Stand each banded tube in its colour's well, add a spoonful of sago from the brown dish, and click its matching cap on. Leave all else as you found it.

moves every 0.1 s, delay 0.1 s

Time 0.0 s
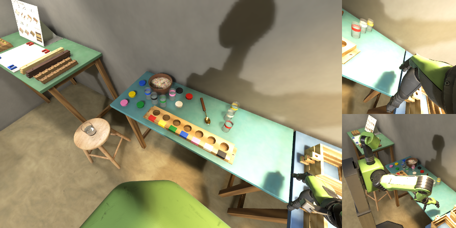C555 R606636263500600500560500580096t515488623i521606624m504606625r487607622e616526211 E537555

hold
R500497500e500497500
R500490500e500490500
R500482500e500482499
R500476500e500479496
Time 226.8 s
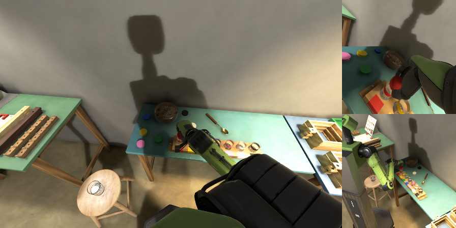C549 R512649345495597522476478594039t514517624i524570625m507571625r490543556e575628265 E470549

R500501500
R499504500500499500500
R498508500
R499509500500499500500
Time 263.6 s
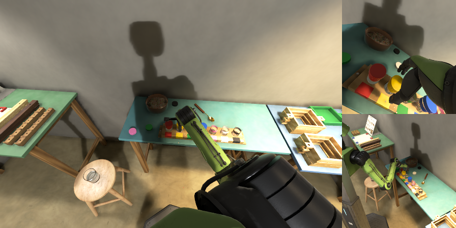C549 R512656367500600500510500600072t515503625i524590626m507590625r490541564e553631287 E470549

hold
R500499500
hold
R500497500
R500490500500502500500
R499482500
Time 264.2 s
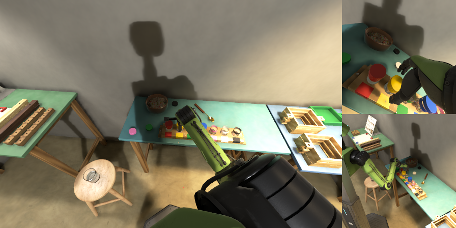C549 R512655367500600500510500599072t515503625i524590626m507590625r490540566e553631287 E470549

R494481501500500500500
R486485502500496500500
R473492504500489500500
R461497506500483500500
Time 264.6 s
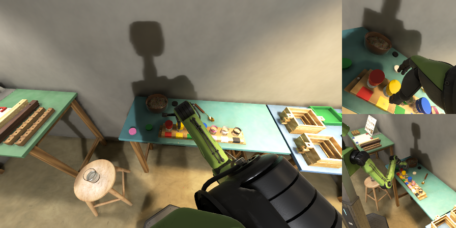C549 R508648368499600500507500600072t515503625i524590626m507590625r490540566e547631291 E470549

R450500507500479500500
R443500508500478500500
R439500509500478500500
R439501509500479500500
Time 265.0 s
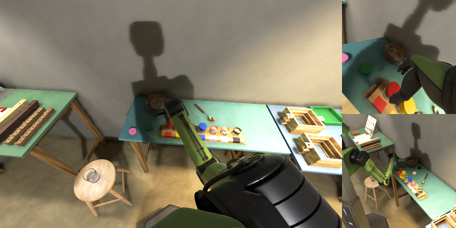C549 R490648370500600500481500598072t515503625i524590626m506590625r490540566e533632293 E470549

R445505508501482500500
R454511506501485501500
R470520503501491501500
R485528501500496501500
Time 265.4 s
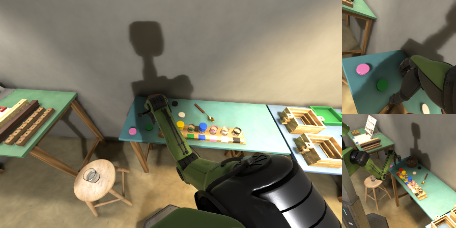C549 R467650374500600500456500590072t515503625i524590626m506590625r490540566e515629295 E470549

R495529500
R499524500
R500515499500500500500
R500507499
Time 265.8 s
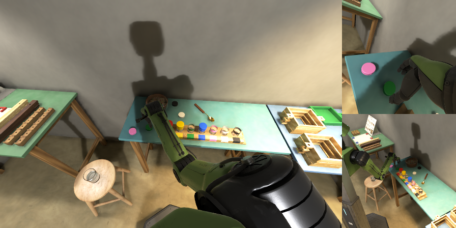C549 R463661374500600500452500588072t515503625i524590626m506590625r490540566e513629293 E470549

hold
hold
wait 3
R501499500
hold
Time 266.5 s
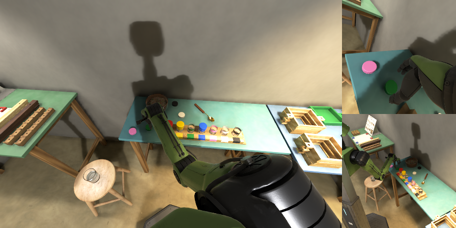C549 R463662374500600500452500588072t515503625i524590626m506590625r490540566e514629293 E470549

hold
hold
R499511501t500503500i500496500m500495500
R500522502
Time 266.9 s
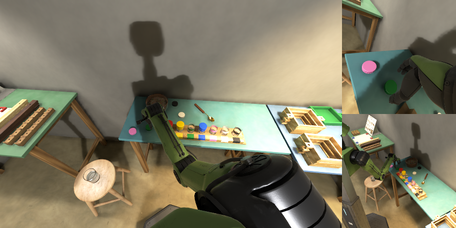C549 R463662374500600500452500588072t515503625i524590626m506590625r490540566e514629293 E470549

R500527501t500503500i500496500m500495500
R500523500t500503500i500496500m500495500
R500515500t500503500i500496500m500495500
Rt500503500i500495500m500495500
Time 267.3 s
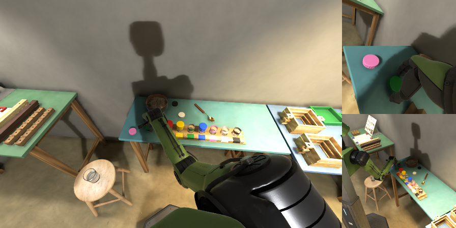C549 R463673375500600499452500588062t515507625i524585626m506583625r490540566e514630292 E470549

R500500500t500503500i500495500m500495500
Rt500503500i500495500m500495500
Rt500504500i500495500m500495500
Rt500504500i500495500m500495500
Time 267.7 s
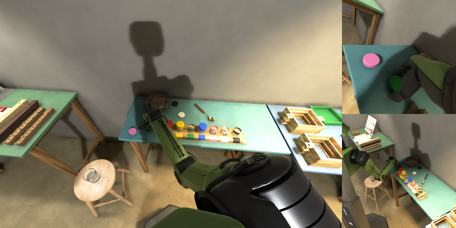C549 R463673375500600500452500588053t515510625i524579626m506577625r490540566e514630292 E470549

Rt500504500i500495500m500495500
Rt500505500i500494500m500495500
Rt500505500i500494500m500495500
Rt500501500i500494500m500498500
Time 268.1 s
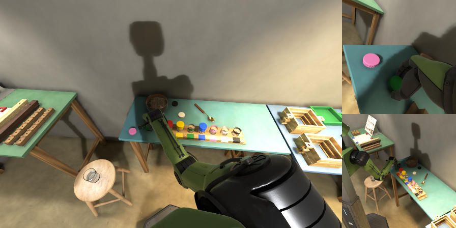C549 R463673375500600500452500588042t515515625i524572626m506571625r490540566e514630292 E470549

Rt500505499i500498499
Rt501514498i499495499m500495498r500500498
Rt502524496i499491498m500491497r500500497
Rt502524495i498489497m499489496
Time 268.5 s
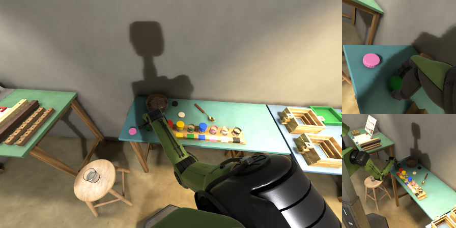C549 R463673375500600500452500588039t515516624i524571626m506570625r490540565e514630292 E470549

Rt502525495i498486497m499487496r500500497
Rr500500497
R500498500
R500490500r500500497
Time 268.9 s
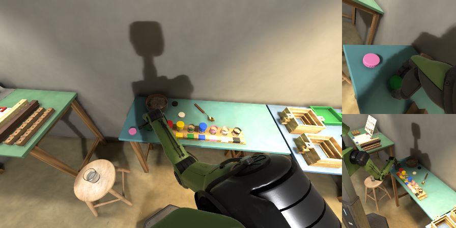C549 R463673375500600500452500588038t515517625i524570626m506569625r490540561e514630292 E470549

R500478500
R501464500
R503456499501501500500t502525494m500489496r500501498
R511455498501503501500
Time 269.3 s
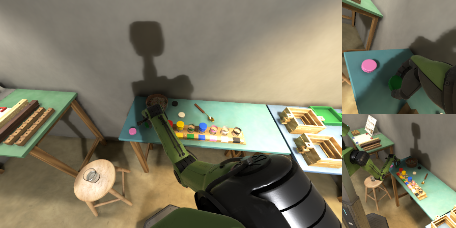C549 R464662375500600500452500588038t515517625i524570626m506569625r490540559e514630293 E470549

R522461496502506501500
R536473494503510501500r500501499
R548485492504513502500
R554494490504515502500
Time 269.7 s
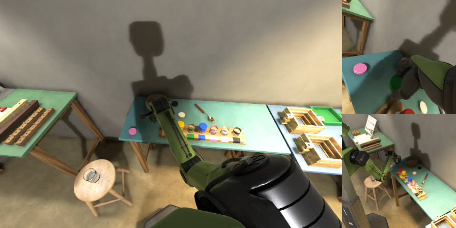C549 R475648373498600504463495593038t515517624i524570626m506569625r490542557e520631293 E470549

R557498489505516501500r500501499
R559500490505516501500
R559501490505515501500
R558501490506514500500
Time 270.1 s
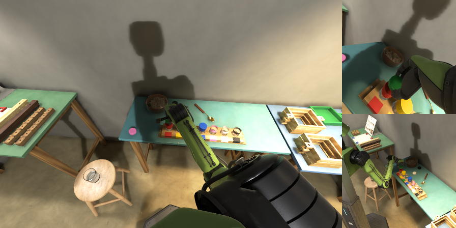C549 R499647369498599512485487598038t515517624i524570626m506569625r490543556e542634287 E470549

R557500490506513500500
R551500491505511500500
R543500492504509500500
R530503495
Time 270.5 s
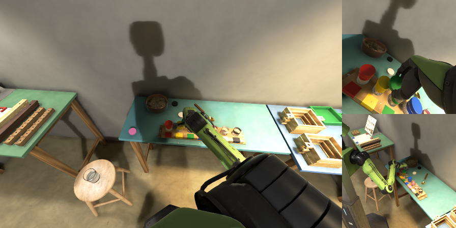C549 R521647365500598521502479598038t515517624i524570626m506569625r490543556e570627282 E470549

R517506497501501499500
R508505499
R503502500
R501501500500500500500
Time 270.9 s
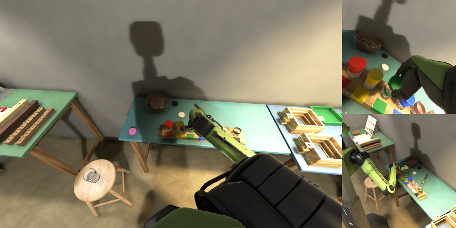C549 R528649364501597522505478597038t515517624i524570626m506569625r490543556e582620280 E470549

hold
hold
hold
R500504501500499500500
R500508502500498500500
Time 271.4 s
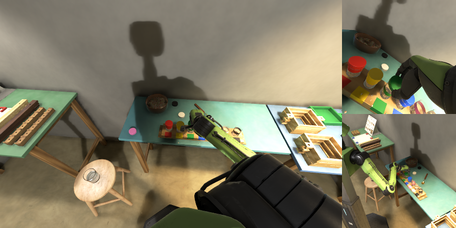C549 R529649364501597523504477597038t515517624i524570626m506569625r490543556e582619280 E470549

R500509502500498500500
R500506502
R500505503
R500504504499501500500
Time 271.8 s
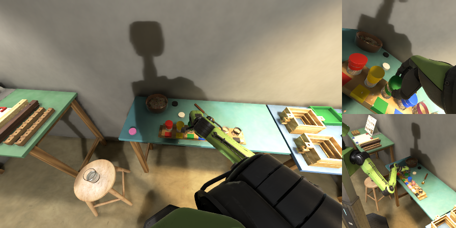C549 R529653365501597522502478597038t515517624i524570626m506569625r490543556e582620279 E470549

R500502503497505501500
R500501502495509501500
R500501501494510501500
R500501501494510500500
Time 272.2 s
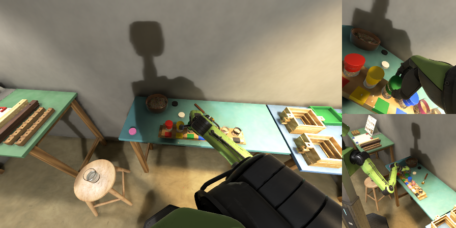C549 R529654366501599516513484598038t515517624i524570626m506569625r490543556e577623281 E470549

R500501500494510501500
R500500500494510501500
R501500501494510501500
R501501501494510501500
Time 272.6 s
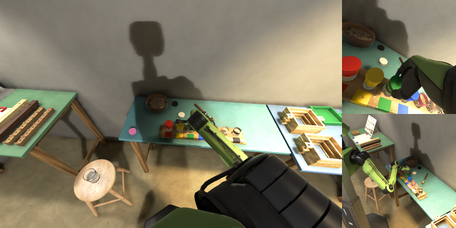C549 R529654366502600507527493596038t515517624i524570626m506569625r490543556e570626285 E470549

R501501500494510502500
R501501500495510502500t501525494i498486496
R500500500497506501500
R500500500499502500500
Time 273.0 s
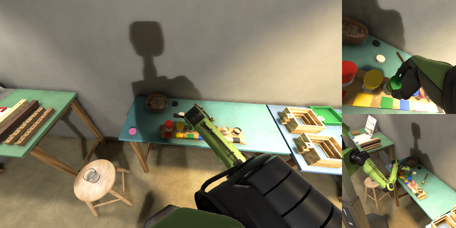C549 R529654365500600501539499592038t514517624i524570626m506569625r490543556e567627287 E470549

hold
hold
hold
hold
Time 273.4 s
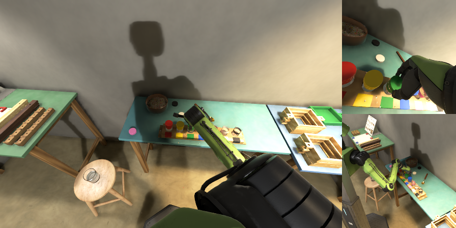C549 R529654365500600500540500592038t514517624i524570626m506569625r490543556e566627288 E470549

hold
R500504500500499500500
R500508500500498500500t503529493i498484496m500487496
R500510500500498500500t503530492i498484495m500487495
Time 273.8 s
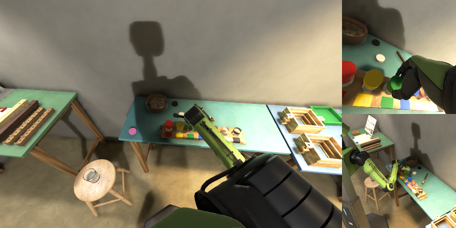C549 R529655366500600501538499592037t513517624i524569625m506568625r490543556e566627287 E470549

R500512499500498500500
Rt504530492m500486495
Ri498485496
R502503499498502499500
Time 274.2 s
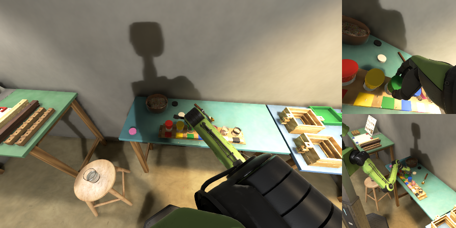C549 R528656366499600502536499593037t513517624i524569625m506568624r490543556e566627287 E470549

R502497499498503499500
R501493500499504500500
R500489499500503500500
R500490499500502500500
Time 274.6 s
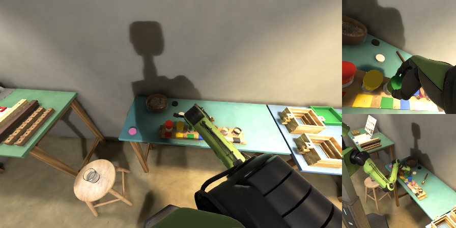C549 R529654365500600500540500591037t514517624i524569625m506568625r490543556e566627287 E470549

hold
R499499500
hold
hold
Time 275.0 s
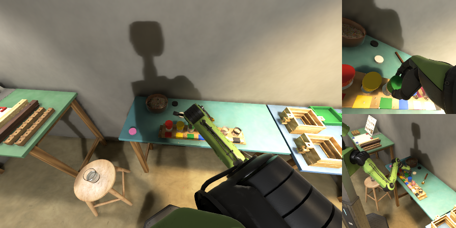C549 R529652366500600500541500591037t514517624i524569625m506568625r490543556e566626289 E470549

hold
hold
hold
R499500499
hold
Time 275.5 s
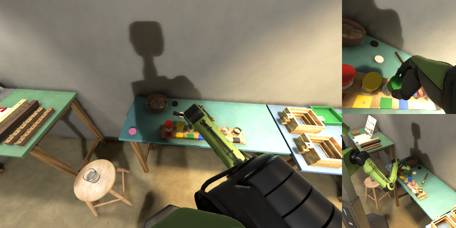C549 R529652366500600500541500591037t514517624i524569625m506568625r490543556e566626289 E470549

hold
hold
R499506499500499500500t502530492
R499511499500497500500
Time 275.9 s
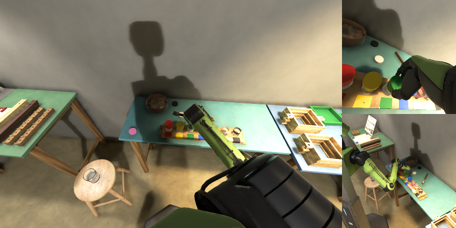C549 R529652366500600501541500591037t514517624i524569625m506568625r490543556e566626289 E470549

R499509499
hold
hold
hold
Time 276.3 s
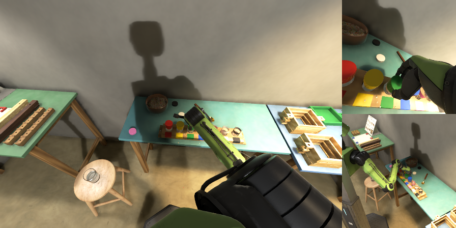C549 R529655365500600501539500592037t514517624i524569625m506569625r490543556e566627287 E470549

Rt501516498i499492499m500493498
Rt501500500i500499500m500499500
Rt500498500i500501500m500501500
Rt500498500i500503500m500503500
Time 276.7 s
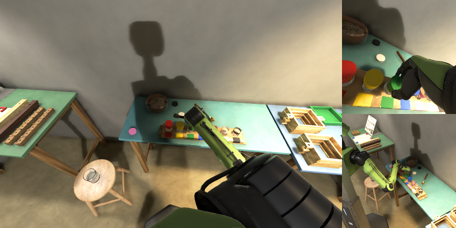C549 R529655365500600501539500592041t514515624i524571626m506570625r490543556e566627287 E470549

Rt500497500i500504500m500504500
Rt500494500i500509500m500510500r500499502
Rt500488500i500516500m500517500r500498506
Rt501491500i499515500m500516500r500498508
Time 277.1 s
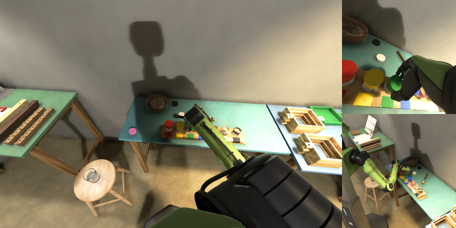C549 R529655365500600500539500592052t514510624i524578626m506577625r490542557e566627287 E470549

Rr500498506
Rm501504500r500499504
hold
Rr500500502
R500499500
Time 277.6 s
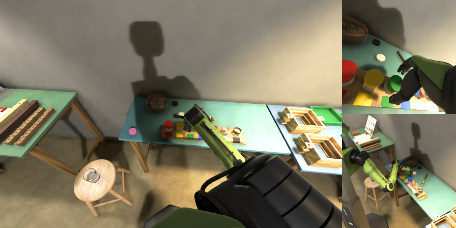C549 R529655365500600500539500592073t515503624i523590626m507590626r490540565e566627287 E470549

R500498500
R500494500500501500500
R500486500500503500500
R497482500500503500500
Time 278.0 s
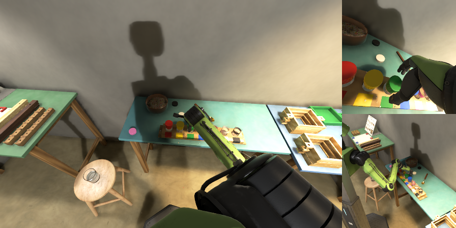C549 R529654365500600500540500592073t515503624i523590626m507590626r490540566e566627288 E470549

R493483500500500500500
R486488500500494500500
R477494501500487500500
R467498501500482500500
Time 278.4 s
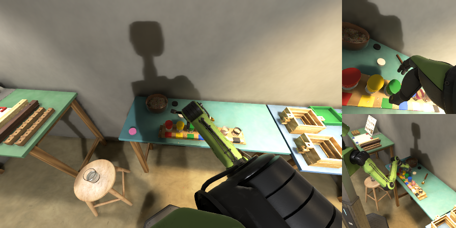C549 R525647365500600501536500593073t515503624i523590626m507590626r490540566e563627291 E470549

R459500501500478500500
R452500500500476500500
R447500500500475500500
R444500500500475500500
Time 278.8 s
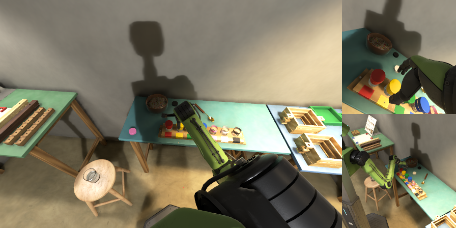C549 R507647366500600500504500600073t515503624i523590626m507590626r490540566e551631290 E470549

R442500501500476500500
R440500501500476500500
R439500500500477500500
R439500500500478501500
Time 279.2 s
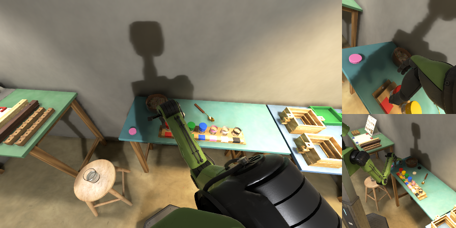C549 R483647366500600500469500595073t515503624i523590626m507590626r490540566e530633290 E470549

R439500500501480501500
R440500500500481501500
R440500499500481500500
R444503499500483500500
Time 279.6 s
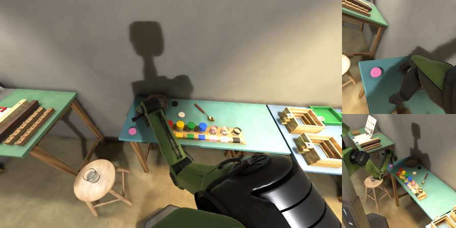C549 R457647367500600500443500582073t515503624i523590626m507590626r490540566e510629291 E470549

R450509499500487501500
R463516500500491501500
R480525500
R493529500
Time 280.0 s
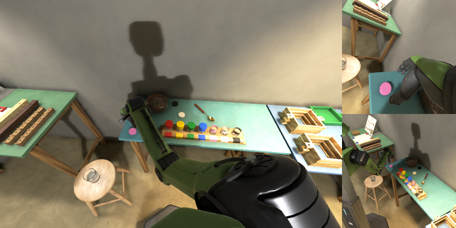C549 R439652367500600500429501571073t515503624i523590626m507590626r490540566e497623293 E470549

R498527499
R500518499
R500510499
hold
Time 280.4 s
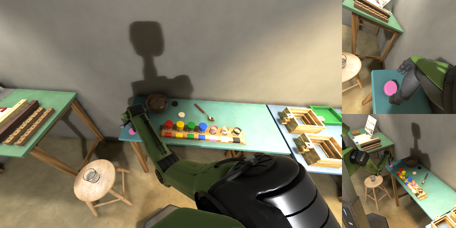C549 R438662366500600500429500571073t515503624i523590626m507590626r490540566e497624292 E470549

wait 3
R501500500500500500500
hold
R501499501
hold
